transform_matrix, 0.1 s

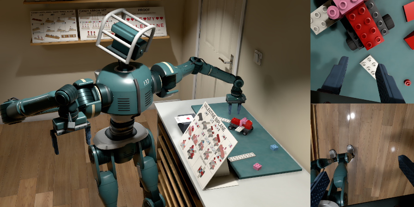R 331 -380 417, 0 0 -100, -2 -100 0, 110. L 45 759 100, 1 0 -100, -46 -89 -1, 44. Base. Camera 1366 -686 1136, -75 48 -46, 53 85 1
right matrix: 1.000 -0.017 0.001 0.331 -0.017 -1.000 0.001 -0.380 0.001 -0.001 -1.000 0.417; gripper: 0.110
left matrix: 0.889 -0.457 0.008 0.045 -0.457 -0.889 0.002 0.759 0.006 -0.005 -1.000 0.100; gripper: 0.044
base: 0.000 0.000 0.000

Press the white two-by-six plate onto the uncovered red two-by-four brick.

right matrix: 1.000 -0.017 0.002 0.331 -0.017 -1.000 0.001 -0.380 0.002 -0.001 -1.000 0.417
left matrix: 0.986 -0.167 0.013 0.022 -0.167 -0.986 -0.003 0.752 0.013 0.001 -1.000 0.089
